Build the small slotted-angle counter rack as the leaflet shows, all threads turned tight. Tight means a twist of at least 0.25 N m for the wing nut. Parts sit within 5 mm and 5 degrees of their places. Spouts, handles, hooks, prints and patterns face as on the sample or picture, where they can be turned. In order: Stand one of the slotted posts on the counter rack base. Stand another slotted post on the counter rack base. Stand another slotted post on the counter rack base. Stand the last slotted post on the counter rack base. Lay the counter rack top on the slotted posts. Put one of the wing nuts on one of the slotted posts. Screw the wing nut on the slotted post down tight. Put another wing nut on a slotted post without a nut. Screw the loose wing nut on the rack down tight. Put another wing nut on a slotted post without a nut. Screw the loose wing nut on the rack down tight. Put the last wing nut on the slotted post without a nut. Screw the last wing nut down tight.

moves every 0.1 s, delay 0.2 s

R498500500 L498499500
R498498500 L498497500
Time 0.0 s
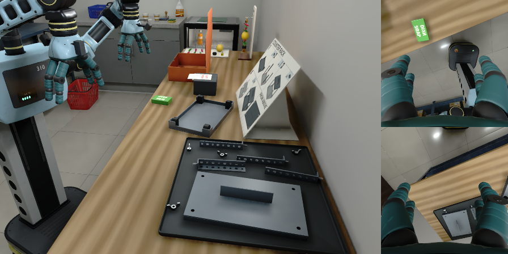C529 R427570419500600500550500587112t519434631i519566631m481566631r481434631e359547435 L444579536500600500450500413111t519566631i519434631m481434631r481566631e412551600

R498493500e502495500 L499492500e501493499
R498486500e501486500 L499485500e501485499
R498478500e500478500 L498478499e501477499
R497471500e504477503 L498471499e500472498
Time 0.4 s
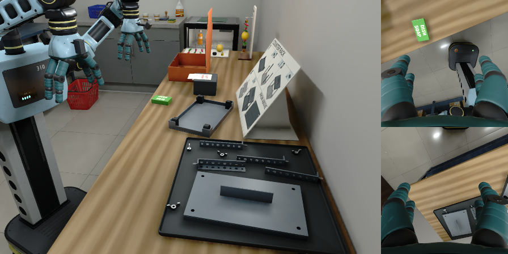C529 R427569419500600500550500587112t519434631i519566631m481566631r481434631e360547435 L444577536500600500450500413111t519566631i519434631m481434631r481566631e412550600

R498467500e509480506 L498466500e500470497
R498469500e507478504 L499468500e500471498
R498470500e506478504 L499470500e500471498
R498474500e502475500 L499473499e501473499
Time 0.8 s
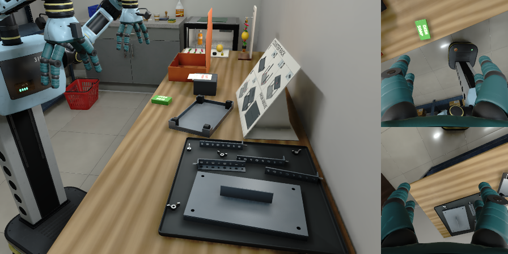C529 R427559419500600500550500587112t519434631i519566631m481566631r481434631e360539436 L443567536500600500450500413111t519566631i519434631m481434631r481566631e412542600

R498473500e503476501 L498472499e501473499
R498473500e501474500 L498473500e501473499
R497472500e501474500 L498472500e500472499
R497473500e501475500 L498472500e500472499
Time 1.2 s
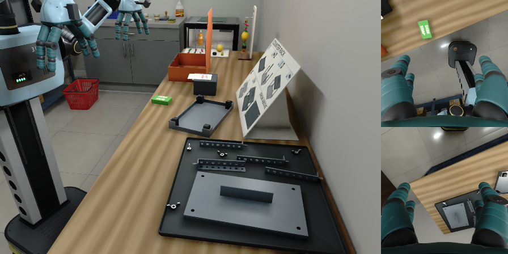C529 R427549419500600500550500587112t519434631i519566631m481566631r481434631e361531437 L444558536500600500450500413111t519566631i519434631m481434631r481566631e412532599

R497474500e501475500 L498473500e500473499
R498474499e502476501 L498473500e501474499
R498476499e499473499 L499475499e501474499
R498479500e494470495 L499479499e501475500
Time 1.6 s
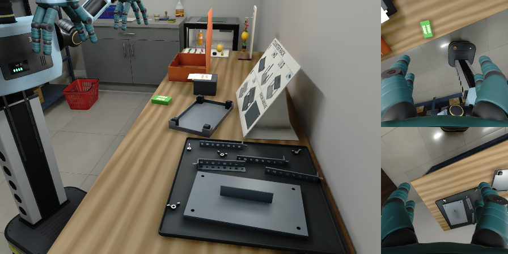C529 R427541419500600500550500587112t519434631i519566631m481566631r481434631e361521437 L443550536500600500450500413111t519566631i519434631m481434631r481566631e412523599

R497486500e493475494 L498486499e501481501
L498492500
hold
hold
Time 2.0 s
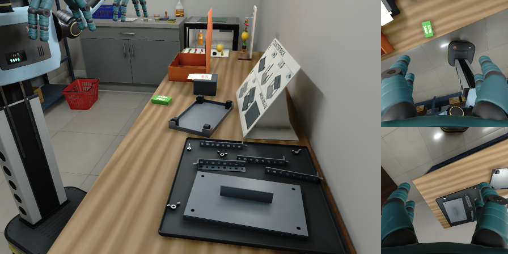C529 R427534419500600500550500587112t519434631i519566631m481566631r481434631e360511435 L444542536500600500450500413111t519566631i519434631m481434631r481566631e412515600

hold
hold
hold
R489511492500503500500t500504500i500496500m500496500r500504500e483494482 L482518503500514500500e508521510
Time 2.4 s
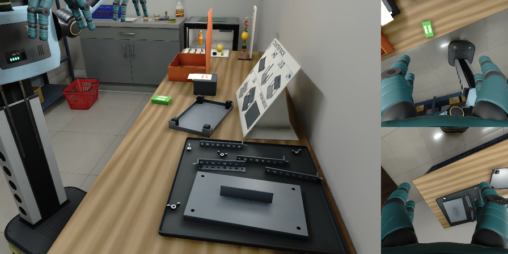C529 R427534419500600500550500587112t519434631i519566631m481566631r481434631e359510435 L444542536500600500450500413111t519566631i519434631m481434631r481566631e412514600

R480524484500507500500t500512500i500488500m500488500r500512500e466491464 L466537506500528500500e514541520
R468539474500511500500e451493449 L455551509500538500500e513552526
R460549469500513499500t500511500i500489500m500489500r500511500e446502445 L454550509500539500500
R455555465500515499500t500511499i500490499m500490499r500510499e446511447 L466536506500528500500
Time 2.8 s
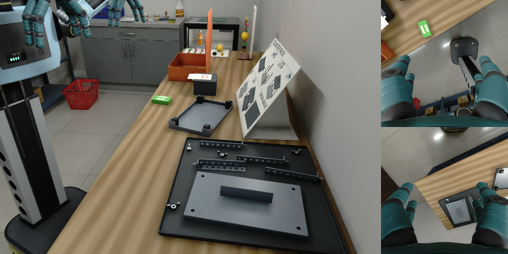C529 R424539416499600500554501584101t519442632i519559632m481559632r481441632e354508430 L438550537500600500435500424111t519566631i519434631m481434631r481566631e414520603

R454557465501515500500t500511500i500489500m500489500r500511500e450522450 L481519503500516500500
R455558464501515500500t500511500i500489500m500489500r500511500e454531453
R456558463501515500500t500512500i500488500m500488500r500512500e456534460 L498501500
R456558464500516500500t500512500i500489500m500489500r500511500e457539465
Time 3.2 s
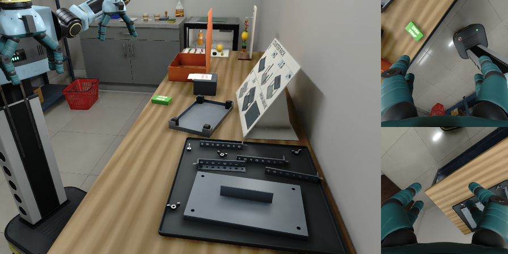C529 R410557404500600500568500573076t519455631i519547631m481547631r481453631e335510412 L427561539501600500415501448111t519566631i519434631m481434631r481566631e415532610

R455558464500516501500t500512500i500489500m500489500r500511500e458540471
R455557465500516501500t500512500i500488500m500488500r500512500e459544475
R455557464500516501500t500512500i500488500m500488500r500512500e461546480
R455557464500516500500t500512500i500488500m500488500r500512500
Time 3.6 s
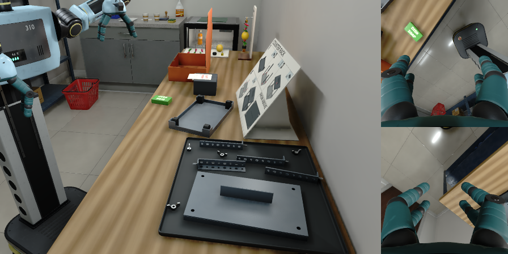C529 R397575393501600500579499561053t519467631i519536631m481536631r481464631e320523398 L427561539500600500414500448111t519566631i519434631m481434631r481566631e415532610

R456558464500516500500t500505500i500487500m500487500r500513500
R456558464500516500500t500505500i500494500m500494500r500506500e464537496
R456557465499515501500t500504500i500494500m500494500r500506500
R461550469499514501500t500505499i500495498m500495498r500505498
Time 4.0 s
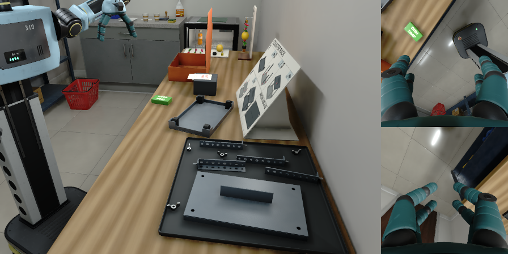C529 R380597378501600501590499543024t519481631i519521632m481521632r481479632e306538393 L427561539500600500414500448111t519566631i519434631m481434631r481566631e415532610

R468540475499511500500t500511496i500484494m500484494r500516494
R480524484499507500500t500504499i500493498m500493498r500507498
R490511493t500507497i500489496m500489496r500511496
Rt500495502i500506503m500506503r500494503
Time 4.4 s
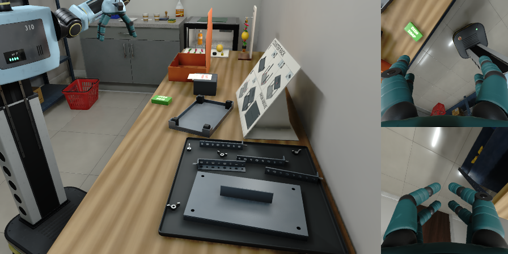C529 R368614368501600500596499529006t519489629i519511629m481511629r481489629e297548393 L427561539500600500414500448111t519566631i519434631m481434631r481566631e415532610

hold
hold
Rt500497501
hold
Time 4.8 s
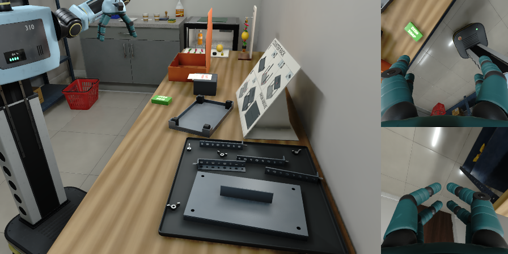C529 R367616367500600500596500527010t519486630i519513630m481513630r481487630e295549393 L427561539500600500414500448111t519566631i519434631m481434631r481566631e415532610

hold
R499498501 L498499502
hold
hold
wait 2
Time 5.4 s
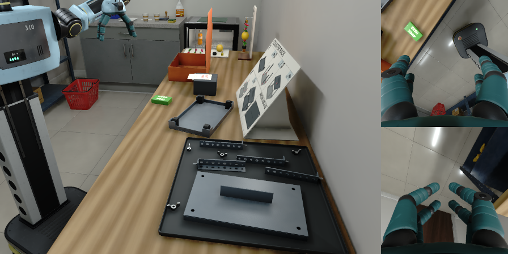C529 R367615367500600500596500527014t519484631i519515631m481515631r481485631e295549393 L427561539500600500414500448111t519566631i519434631m481434631r481566631e415532610

B501499503
B504498513
B509496526
B514494540
B518492552
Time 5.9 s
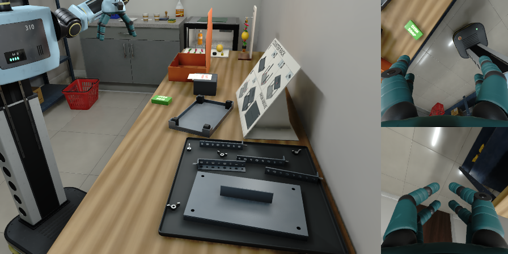C529 R371615367501600500596500530014t519484631i519515631m481515631r481485631e297549392 L427561541500600500416500446111t519566631i519434631m481434631r481566631e414532610

B522491562
B524490569
B526490574
R499499502 B526490576
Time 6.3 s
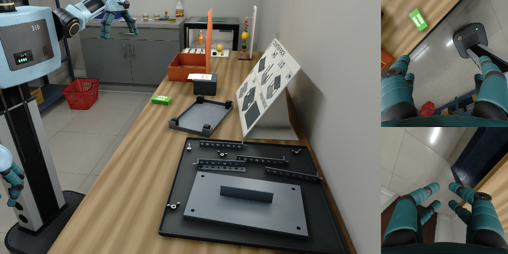C529 R401615369500600500589500545014t519484631i519515631m481515631r481485631e321549383 L428561549500600500426500433111t519566631i519434631m481434631r481566631e405532616

L499500502 B526490575
B525490571
B523491564
B519492555
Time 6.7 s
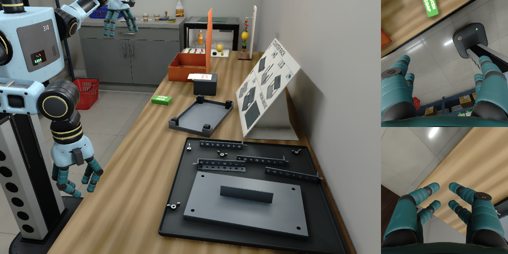C529 R440615381500600500577500564014t519484631i519515631m481515631r481485631e359549376 L427561562500600500442500418111t519566631i519434631m481434631r481566631e389532622

B515493544
B511495532
B506497518
B502498508
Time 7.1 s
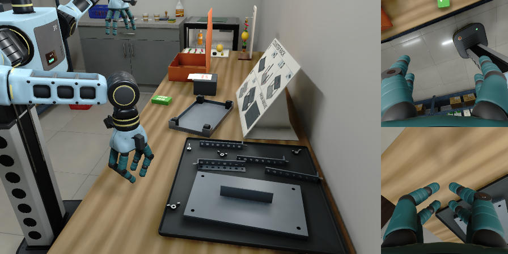C529 R466615393500600500567500575014t519484631i519515631m481515631r481485631e389549377 L424561571500600500456500410111t519566631i519434631m481434631r481566631e376532624

B502496511
B504492524
B508488539
B511484551
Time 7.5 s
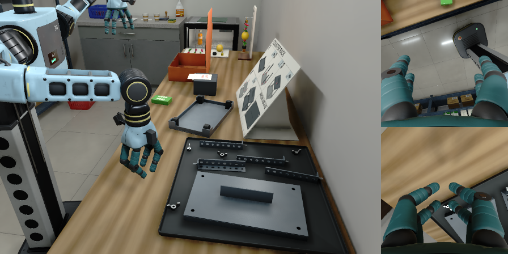C529 R471615397501600500563500577015t519484631i519515631m481515631r481485631e396549377 L422561573500600500459500409111t519566631i519434631m481434631r481566631e373532624

B513480561
B514478568
B515477573
B515476575
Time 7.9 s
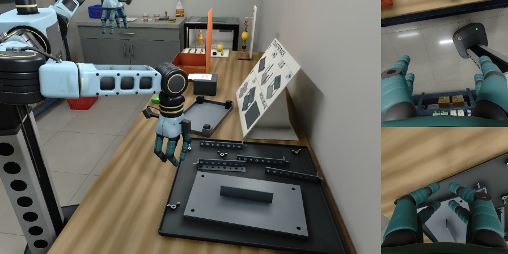C529 R488615409500600500553500585015t519484631i519515631m481515631r481485631e418549379 L417561576500600500472500404111t519566631i519434631m481434631r481566631e360532620

B515476574
B515478570
B514480564
B511483555
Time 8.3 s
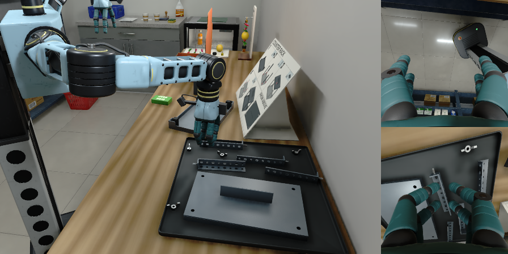C529 R515615434500600500530500595015t519484631i519515631m481515631r481485631e450549387 L404561579500600500496500400111t519566631i519434631m481434631r481566631e341532610

B509486543
B506490530
B503495516
hold
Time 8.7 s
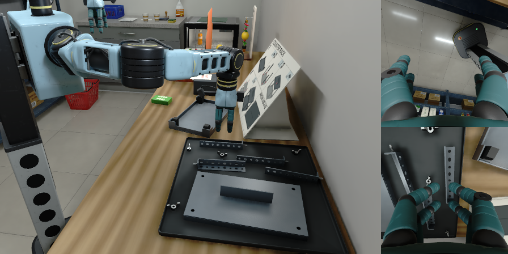C529 R528615454500600500515500599015t519484631i519515631m481515631r481485631e473549399 L397561580500600500512500401111t519566631i519434631m481434631r481566631e328532599

hold
hold
hold
hold
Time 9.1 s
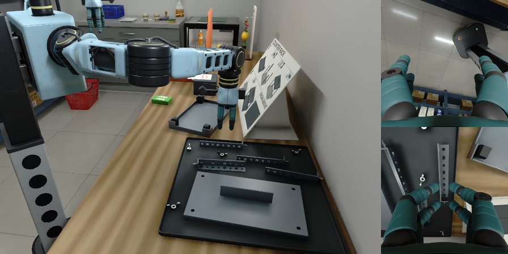C529 R529615456500600500514500599015t519484631i519515631m481515631r481485631e477549401 L396561580500600500513500401111t519566631i519434631m481434631r481566631e326532598

hold
hold
hold
R498511497
R498523494
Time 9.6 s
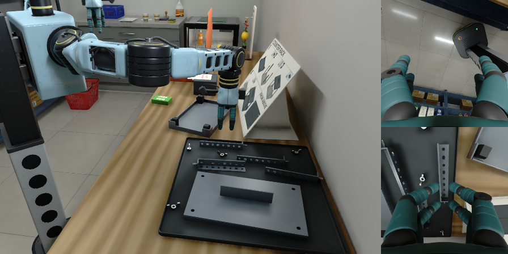C529 R529615456500600500514500599015t519484631i519515631m481515631r481485631e477549401 L396561580500600500513500401111t519566631i519434631m481434631r481566631e326532598

R498533491
R499534490
R499531493500499500500
R499526496
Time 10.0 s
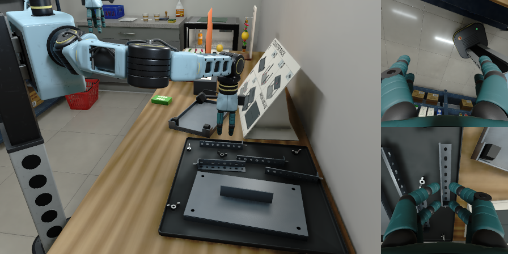C529 R529622455500600500514500599015t519484631i519515631m481515631r481485631e477550401 L396561580500600500513500401111t519566631i519434631m481434631r481566631e326532598

R498520499
R499515499
Re502505500
R499503500
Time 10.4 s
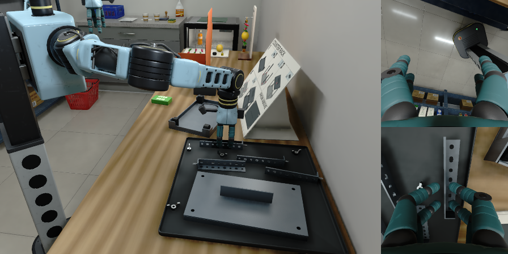C529 R529631453500600500513500599015t519484631i519515631m481515631r481485631e478552402 L396561580500600500513500401111t519566631i519434631m481434631r481566631e326532598

hold
hold
hold
Rm500491499r500509499
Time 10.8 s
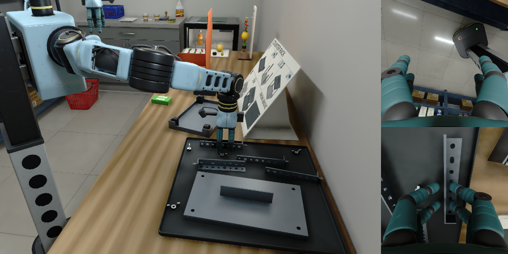C529 R529634453500600500513500599015t519484631i519515631m481515631r481485631e478553402 L396561580500600500513500401111t519566631i519434631m481434631r481566631e326532598

Rm500483493r500517493
Rm500483493r500517493
Rm500484492r500516492
Rm500484491r500516491
hold
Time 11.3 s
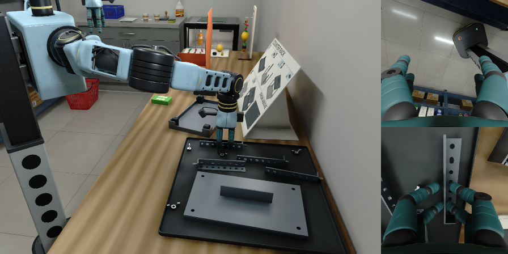C529 R529634453500600500513500599015t519484631i519515631m481507629r481493629e478553402 L396561580500600500513500401111t519566631i519434631m481434631r481566631e326532598

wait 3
R497492500500500503500m500490495r500510495
R496483500501500506500
R493474501502500511500
R489468501502500513500
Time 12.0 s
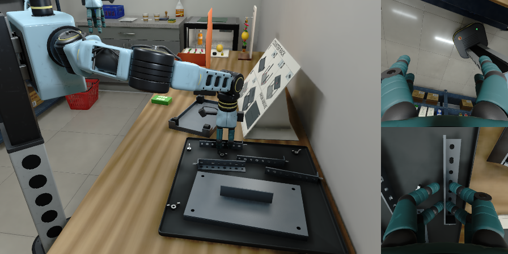C529 R529633453498600500513500599015t519484631i519515631m481507629r481493629e478553402 L396561580500600500513500401111t519566631i519434631m481434631r481566631e326532598

R485466502502500515500
R482466502502500516500m500494497r500506497
R478468502502500516500
R475471503502500517500
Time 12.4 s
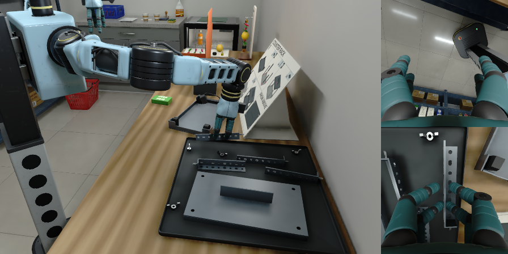C529 R526624453486599502513500599015t519484631i519515631m481507629r481493629e478551402 L396561580500600500513500401111t519566631i519434631m481434631r481566631e326532598

R473475504502500516500
R472478504502500516500
R479476503501500511500
R488474501
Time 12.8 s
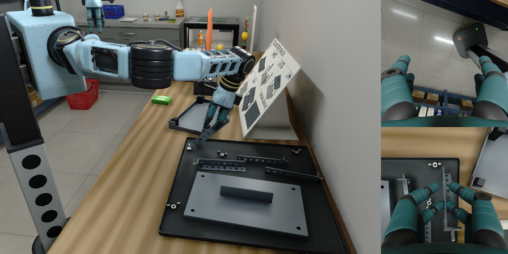C529 R517613455466594505513500599015t519484631i519515631m481508629r481493629e478550402 L396561580500600500513500401111t519566631i519434631m481434631r481566631e326532598

R495479500
hold
R499496500500500501500
hold
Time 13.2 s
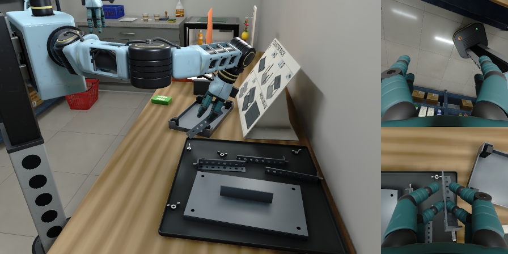C529 R512605455459591505513500599015t519484631i519515631m481508629r481493629e478550402 L396561580500600500513500401111t519566631i519434631m481434631r481566631e326532598

hold
hold
hold
hold
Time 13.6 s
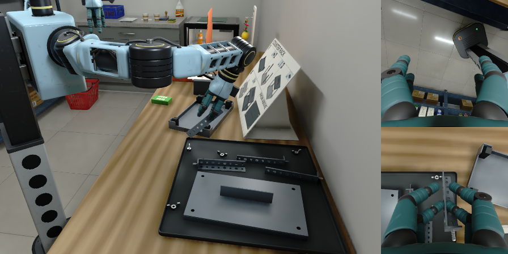C529 R513605455458591505513500599015t519484631i519515631m481508629r481493629e478550402 L396561580500600500513500401111t519566631i519434631m481434631r481566631e326532598

hold
hold
Rm500486492r500513492
Rr500514492
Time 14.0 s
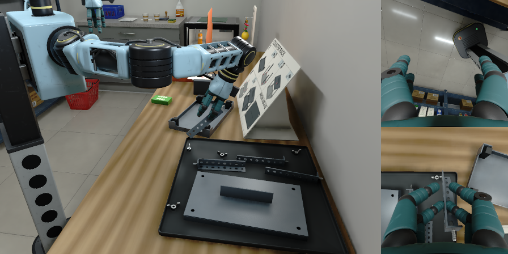C529 R513605455458591505513500599015t519484631i519515631m481508629r481493629e478550402 L396561580500600500513500401111t519566631i519434631m481434631r481566631e326532598

hold
hold
hold
hold
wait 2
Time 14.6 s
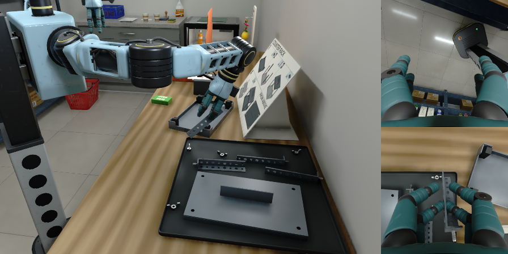C529 R513605455458591505513500599015t519484631i519515631m481507629r481493628e478550402 L396561580500600500513500401111t519566631i519434631m481434631r481566631e326532598

hold
R498498501505489499500
R498497503511476498500
R498496505518461497500
R498495507523451497500
R498494508526445497500e503496505
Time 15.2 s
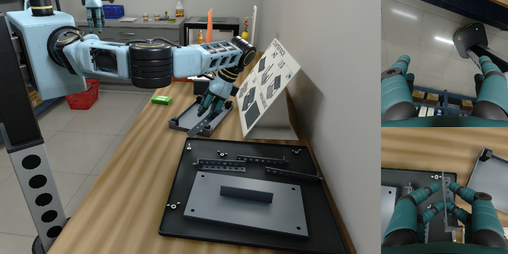C529 R512605455458591505507497600015t519484631i519515631m481507629r481493628e478550402 L396561580500600500513500401111t519566631i519434631m481434631r481566631e326532598

R498494509527442496500
R498494509527442496500
R497495509527442496500
R497495508527442496500
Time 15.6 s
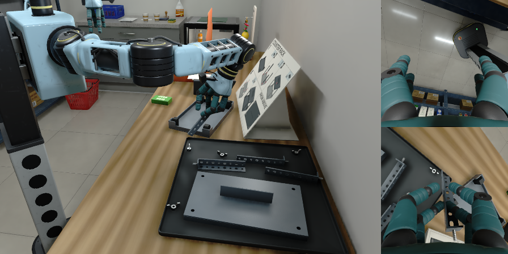C529 R512604458458591506446470578015t519484631i519515631m481507629r481493628e479549403 L396561580500600500513500401111t519566631i519434631m481434631r481566631e326532598

R497495508527441496500
R498494508527441496500
R498495508527442496500
R498495509527442496500e503496506
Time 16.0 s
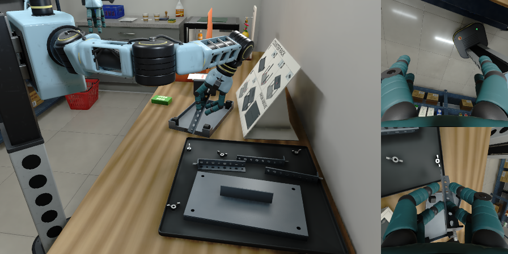C529 R512602461458591506410458514015t519484631i519515631m481507629r481493628e480549405 L396561580500600500513500401111t519566631i519434631m481434631r481566631e326532598

R497495508527442496500
R498495508527442496500
R498495508527442496500
R497495508525441493500
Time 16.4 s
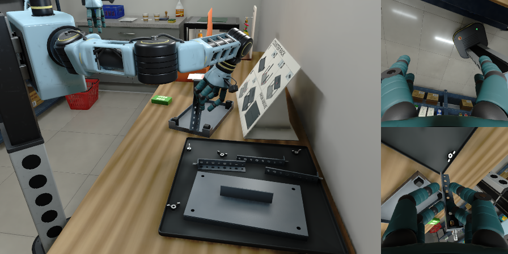C529 R511601464458591506425469442015t519484631i519515631m481507629r481493628e481548406 L396561580500600500513500401111t519566631i519434631m481434631r481566631e326532598

R497495509523441489500
R496495509519441484500
R496495509517441482500
R496495508513440481500e497496496
